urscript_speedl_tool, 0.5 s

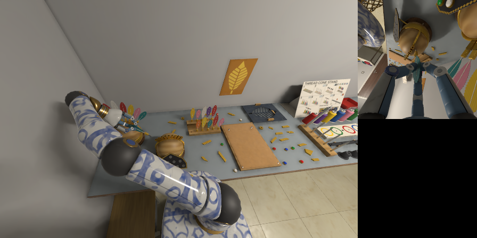R -233 490 383, 61 78 10, -13 -2 99, 0, tips 0 -7 145, 5 4 146, -4 4 145. Base. Camera 1609, 0 74 67, 100 0 0

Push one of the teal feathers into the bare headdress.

speedl(in_tool([0.013, -0.014, -0.014, 0.00, -0.05, 0.01]), a=5)
rq_move(145)
set_thumb([0.000, 0.000, 0.000])
set_index([0.000, 0.000, 0.000])
set_middle([0.000, 0.000, 0.000])
set_base([0.000, 0.000, 0.000])
